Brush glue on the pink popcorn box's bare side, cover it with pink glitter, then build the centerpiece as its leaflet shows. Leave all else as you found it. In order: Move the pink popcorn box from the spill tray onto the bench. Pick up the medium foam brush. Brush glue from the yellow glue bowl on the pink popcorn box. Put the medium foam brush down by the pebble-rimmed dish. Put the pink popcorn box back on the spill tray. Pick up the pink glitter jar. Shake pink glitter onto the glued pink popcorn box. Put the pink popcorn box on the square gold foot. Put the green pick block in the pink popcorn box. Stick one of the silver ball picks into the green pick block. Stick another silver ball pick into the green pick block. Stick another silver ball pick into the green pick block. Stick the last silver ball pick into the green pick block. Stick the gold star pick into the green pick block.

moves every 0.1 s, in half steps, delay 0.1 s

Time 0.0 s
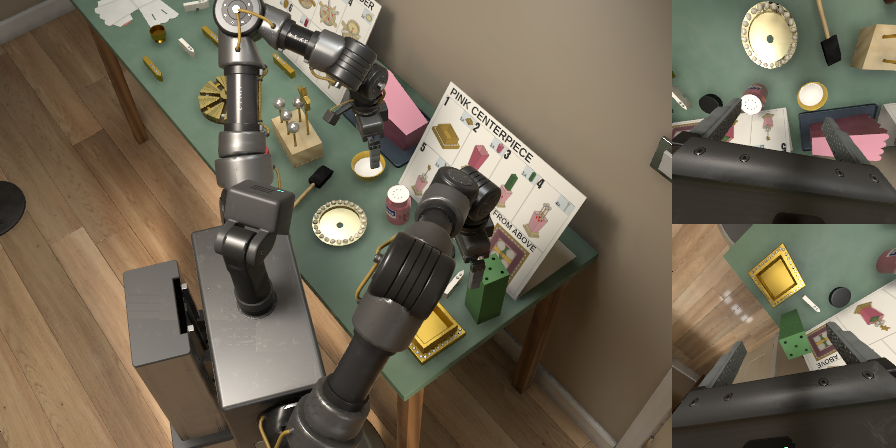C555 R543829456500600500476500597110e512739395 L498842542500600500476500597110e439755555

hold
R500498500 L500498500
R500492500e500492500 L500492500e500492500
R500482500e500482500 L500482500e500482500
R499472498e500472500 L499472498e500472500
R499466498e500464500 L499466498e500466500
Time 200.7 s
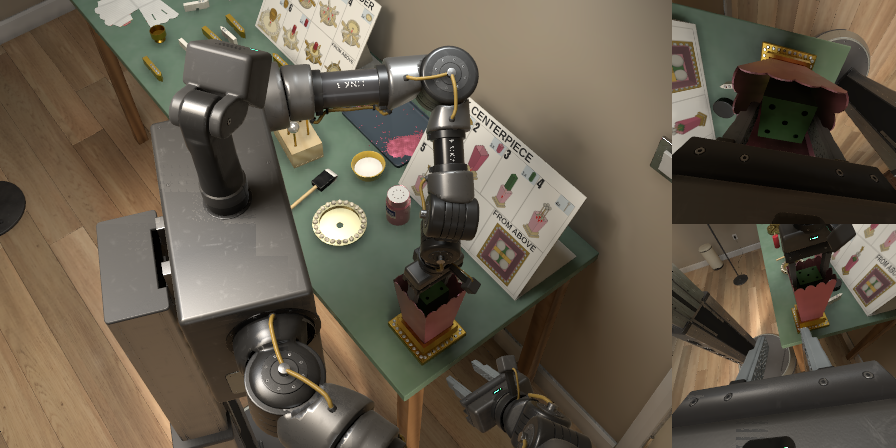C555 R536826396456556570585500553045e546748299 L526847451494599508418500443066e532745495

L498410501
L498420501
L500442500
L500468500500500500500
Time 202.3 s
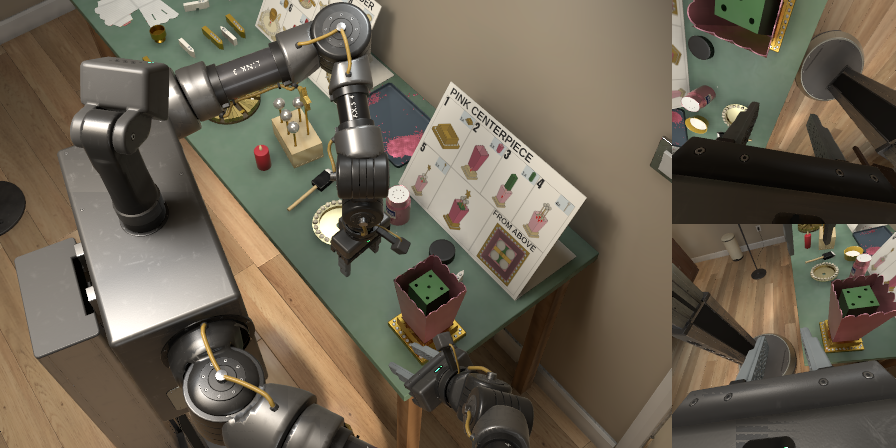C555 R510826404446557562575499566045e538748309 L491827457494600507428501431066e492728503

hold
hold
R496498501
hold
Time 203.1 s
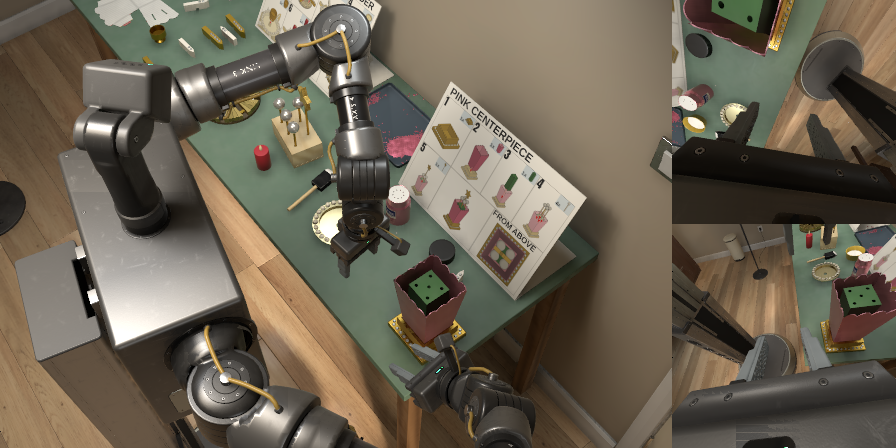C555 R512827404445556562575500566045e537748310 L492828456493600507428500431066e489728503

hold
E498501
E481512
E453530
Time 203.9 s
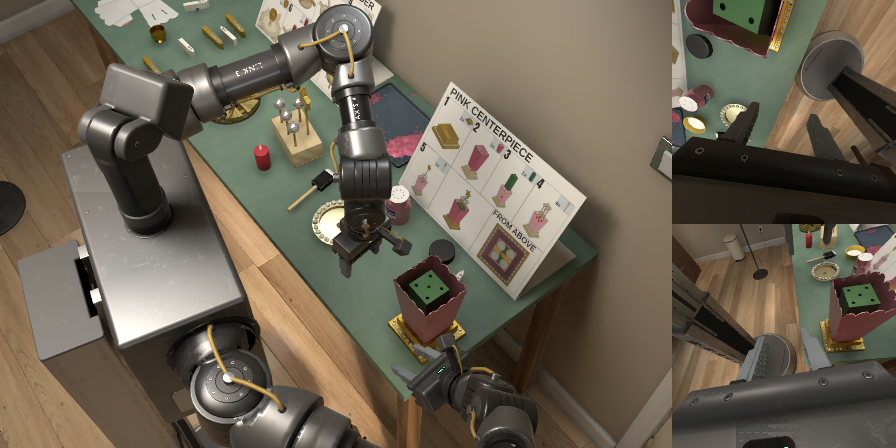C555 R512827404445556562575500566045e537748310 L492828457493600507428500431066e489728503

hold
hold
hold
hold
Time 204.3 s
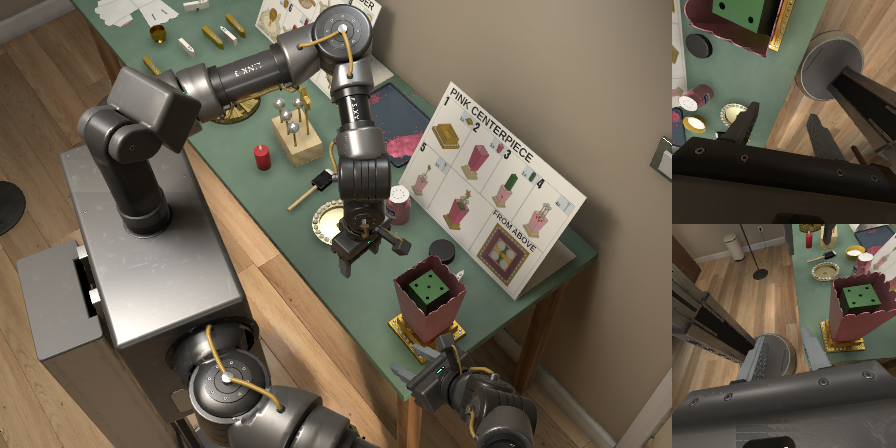C555 R512827404445556562575500566045e537748310 L492828457493600507428500431066e489728503

hold
hold
L504500525500484497474
L511500554499466496500
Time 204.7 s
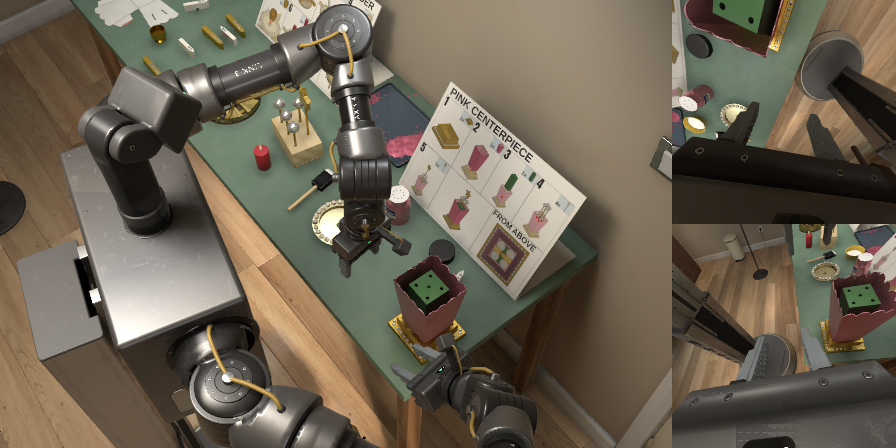C555 R512827404445556562575500566045e537748310 L492828458494600507431501428066e489728505

L517500582498452494500
L517502600500442493500
L511502612500436493500
L505502616500436493500
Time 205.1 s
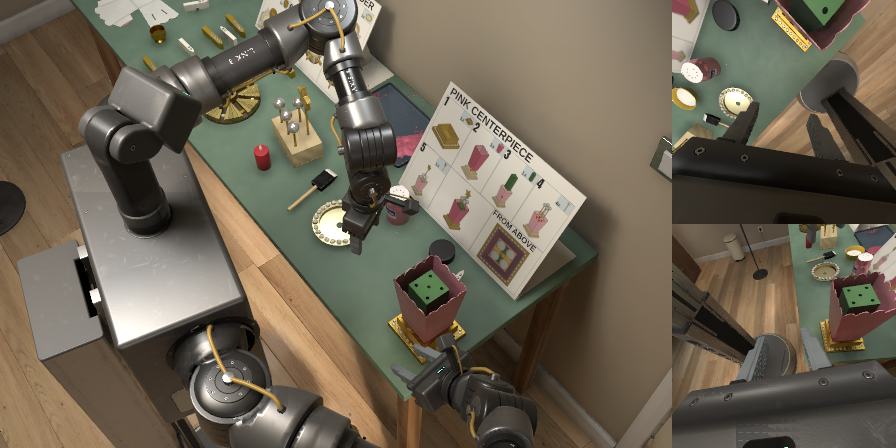C555 R512827404445556562575500566045e537748310 L496828477496600504464502407056e479729523

L498500617498436494500
L490500620498436494500e417498590
L481502622498438494500
L475502619498440494500
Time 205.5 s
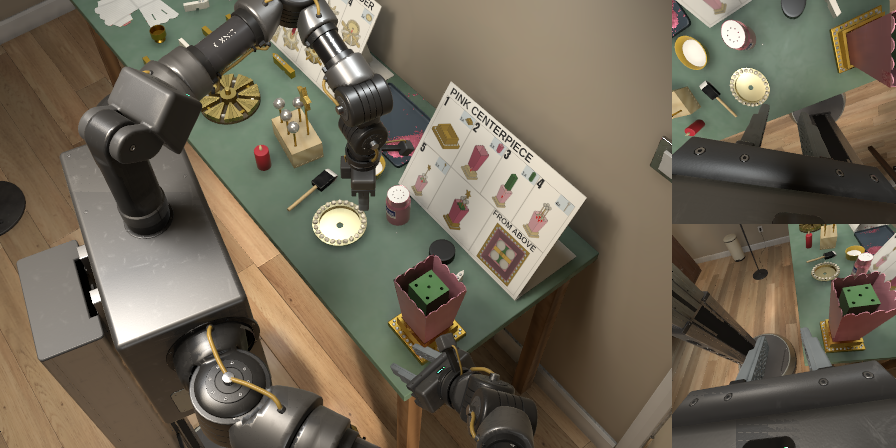C555 R512827404445556562575500566045e537748310 L494829501499600501508501400040e462729542

L466502618496440495500
L461500614495442496500
L451502612496440498500e392506559
L446502608496438498500e390504550
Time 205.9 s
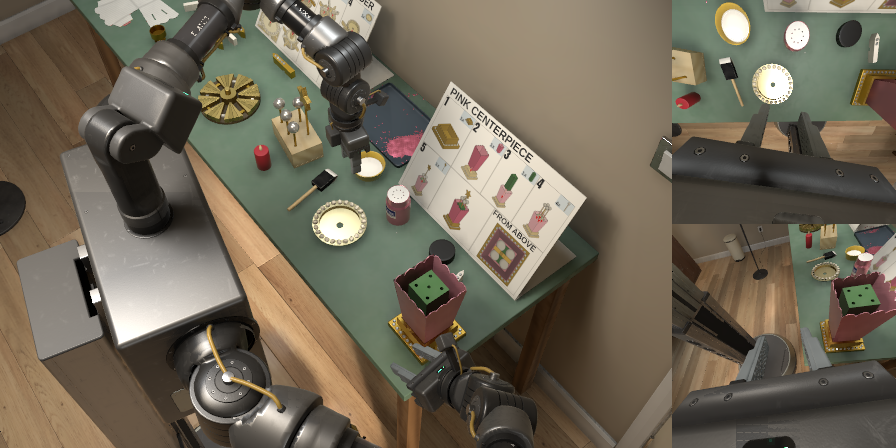C555 R512826404445556562575500566045e537748310 L486829525502600498549497413040e440731557

L441502604495438496500e388508541
L436502601495436496500
L432502596494436499500
L427504590493436500500
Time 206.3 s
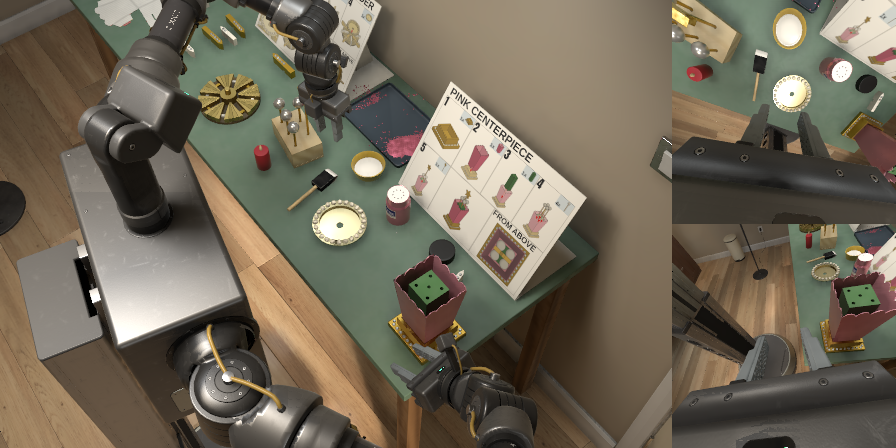C555 R511827404445556562575500566045e537748310 L473830546505600495582493443040e417733564

L427504583493436500500
L428504574493434500500
L430504570493434500500
L434504569490436500500
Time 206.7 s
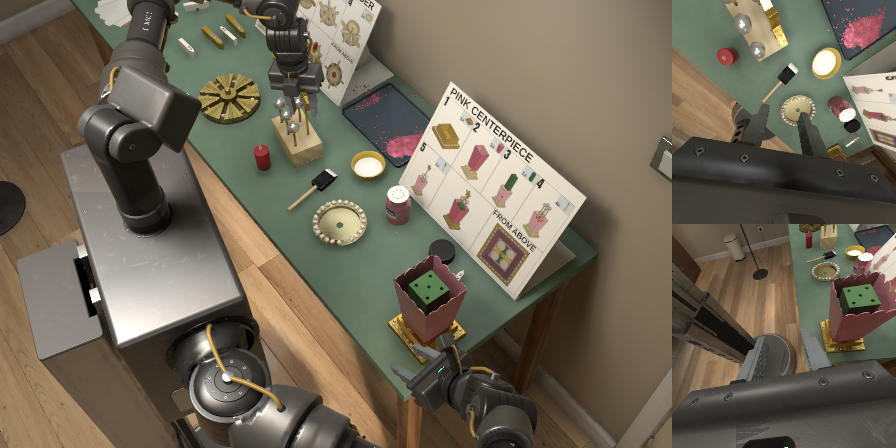C555 R511827404445556562575500566045e537748310 L459830562508599492599491486040e397737566

L440504573490436500500
L445504576490436503500
L453504583490436503500
L456502588490436503500
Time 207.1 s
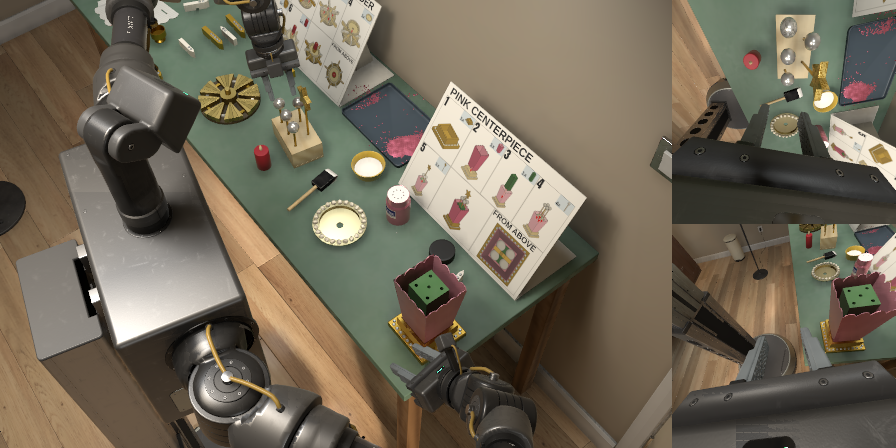C555 R511826404445557562575500566045e537748310 L447831578511599489594493533040e387739565

L460502590490438503500e500498500
L463504588491442504500
L474504575492454503500
L481504554494466502500
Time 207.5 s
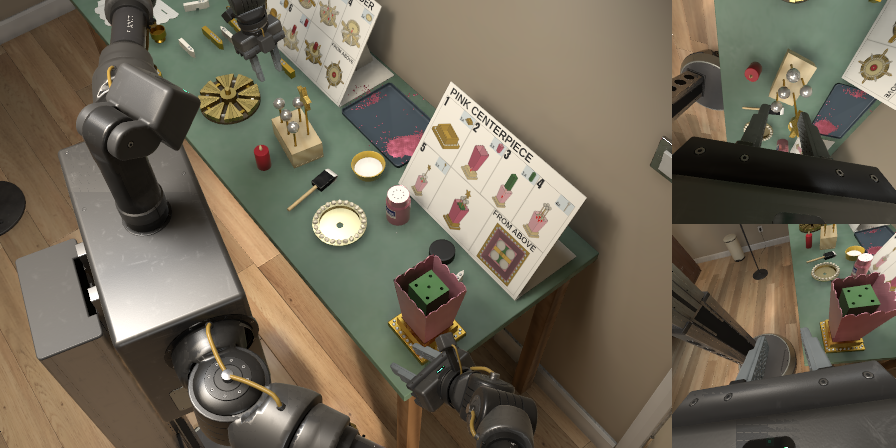C555 R511827404445557562575500566045e537748310 L440832595514598487574498567040e389740565

L490500530497482502500
hold
hold
L499500498502500499500
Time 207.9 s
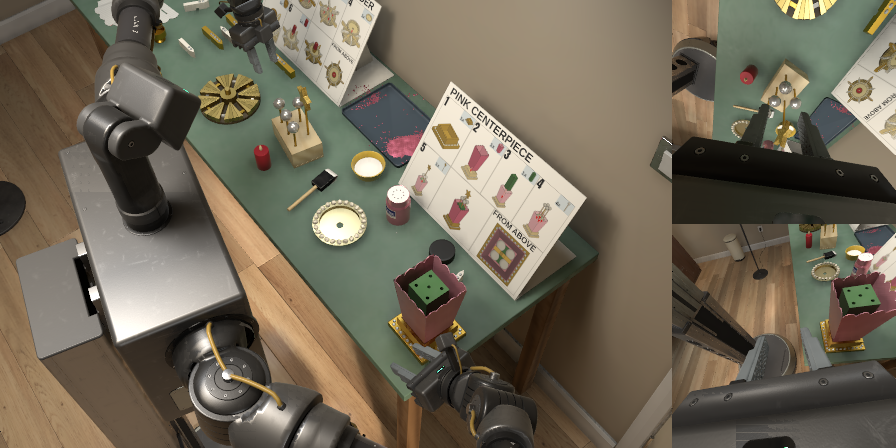C555 R512827404445557562575500566045e537748310 L438832599514598486568500573040e391740565

hold
hold
L506532495
L512566493
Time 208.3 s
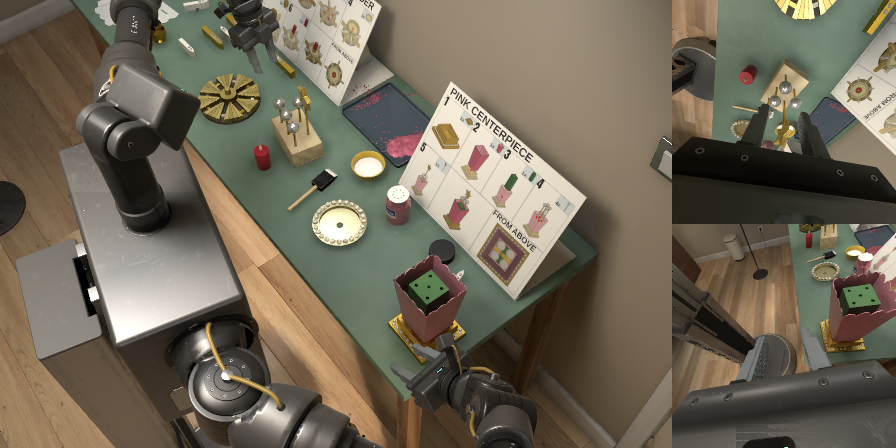C555 R511826404445557562575500566045e537748310 L439834599515598487568499573040e391741565

L517598490498500501500
L519608488
L514600489
L510580493
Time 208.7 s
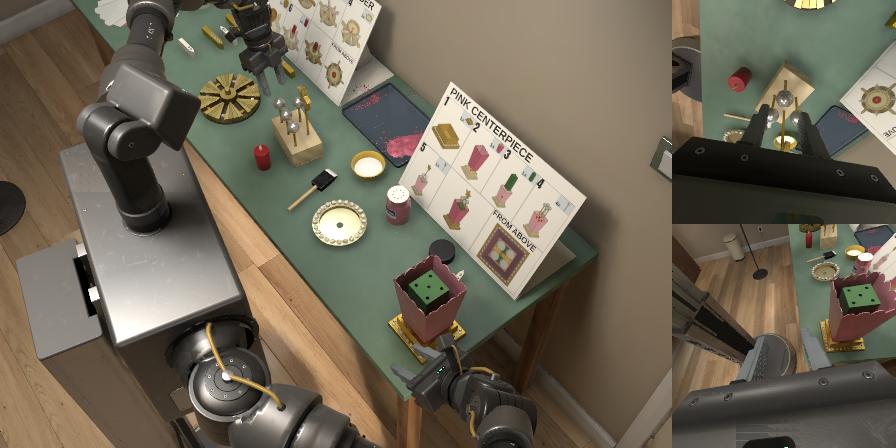C555 R512827404445557562575500566045e537748310 L442855597514598485568501573040e400750565

L505558496
L504544495
L502526496
hold
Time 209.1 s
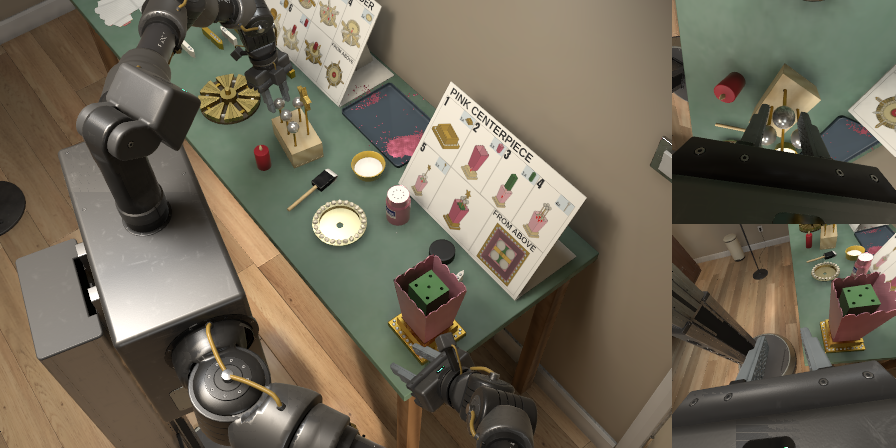C555 R511826404445557562575500566045e537748310 L443864596514598486568501573040e404755564

hold
hold
L500500500500500500482
hold
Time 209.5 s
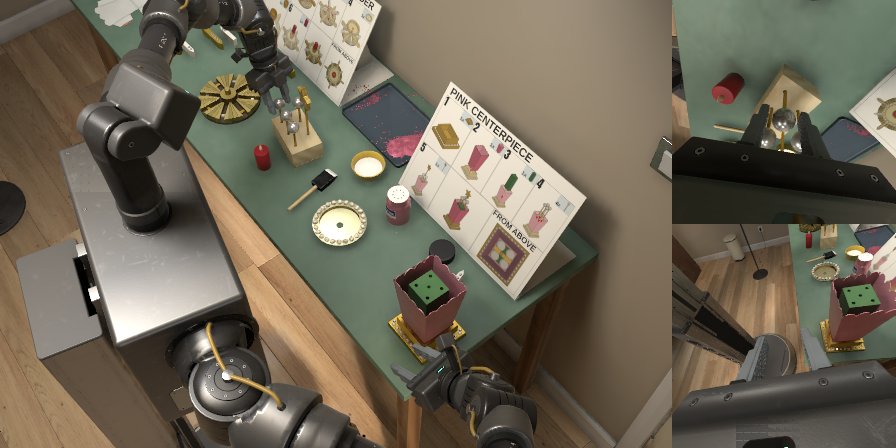C555 R511827404445557562575500566045e537748310 L443864596515598486568500573040e404756564

L500500500
hold
hold
hold
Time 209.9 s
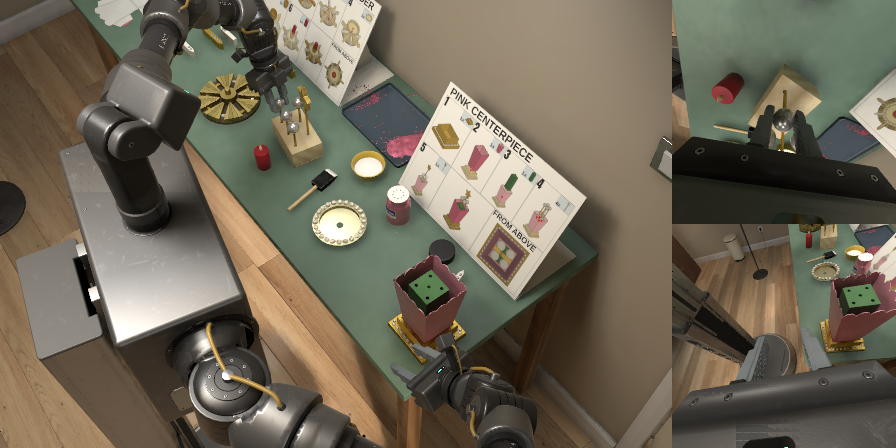C555 R512827404445557562575500566045e537748310 L443865596515598486568500573026e404756564

hold
hold
L500472500
L500442500
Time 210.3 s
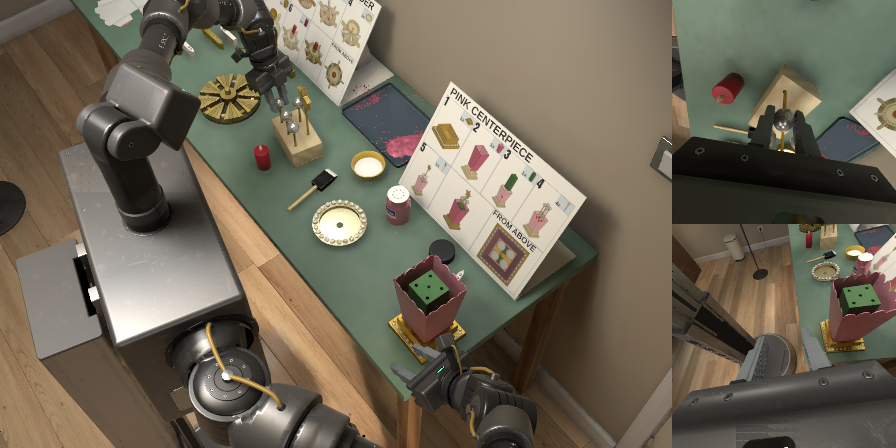C555 R512827404445557562575500566045e537748310 L443863596514598486568500573026e403755564

L498422501502500499500
L494416502
L486402508e461450504
L482388509e458446501
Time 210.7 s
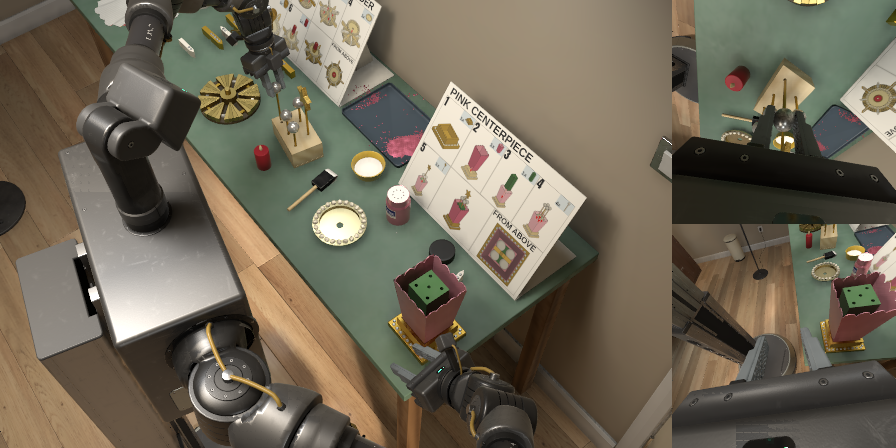C555 R511827404445556562575500566045e537748310 L442845597515598487568499573026e395746565

L489384496
L505390474
L532418439500504503500
L554450409
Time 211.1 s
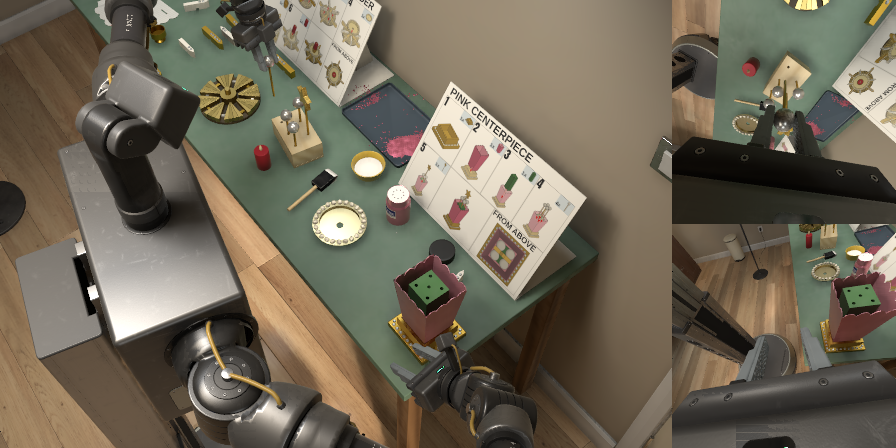C555 R511826404445557562575500566045e537748310 L442824592515598487569499573026e386738565

L573470397498506501500
L583476400
L593478405497506500500e558484504
L595480411e575480503
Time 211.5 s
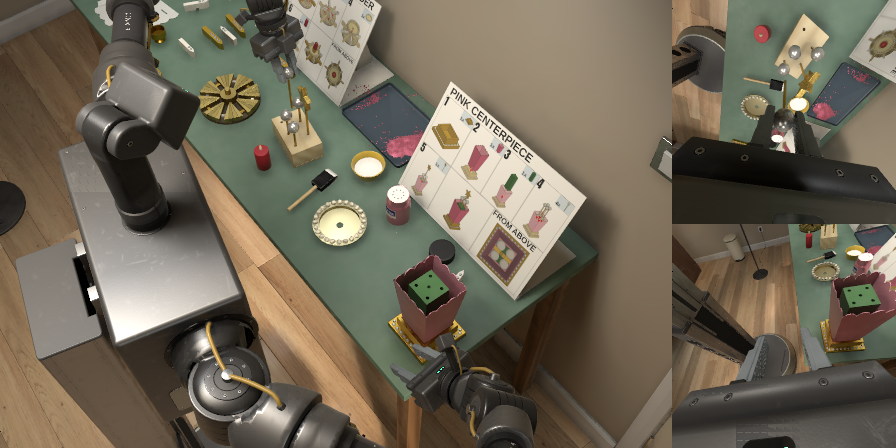C555 R511827404445557562575500566045e537748310 L456819574514598487571499571026e389737565

L601480414500506500500e587482502
L599484415e589484498
L597486412499504498500
L593482410499504498500
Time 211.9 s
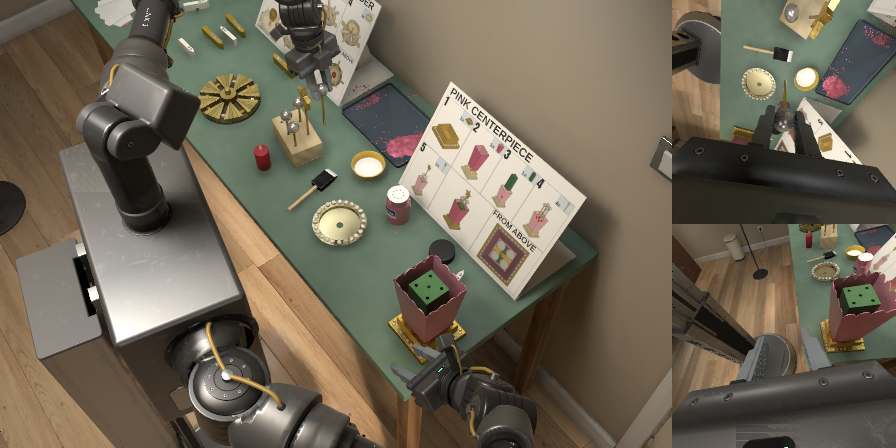C555 R511827404445557562575500566045e537748310 L478815555513598486573500568026e410733565

L591482404500506500500
L583488400
L577490397498504501500
L572488393499504498500e592490469
